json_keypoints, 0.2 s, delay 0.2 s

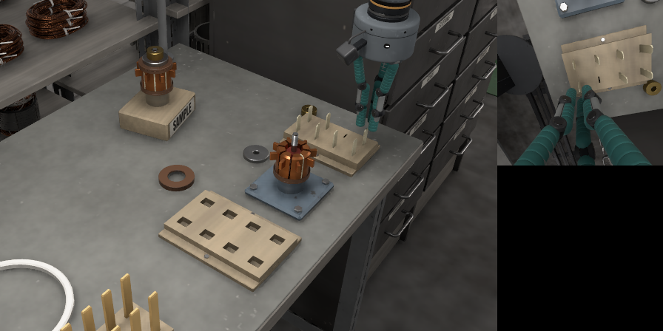R 501 -61 70, -2 0 -100, 91 41 -1, 12. Camera 247 849 689, 37 -69 -62, -86 -50 4
{"arm": {"points": [502.8, -61.5, 190.1, 486.2, -67.6, 70.4, 515.4, -54.4, 69.9]}}

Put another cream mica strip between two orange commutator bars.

{"arm": {"points": [503.8, -61.1, 179.3, 491.6, -64.6, 59.5, 509.9, -56.4, 59.1]}}
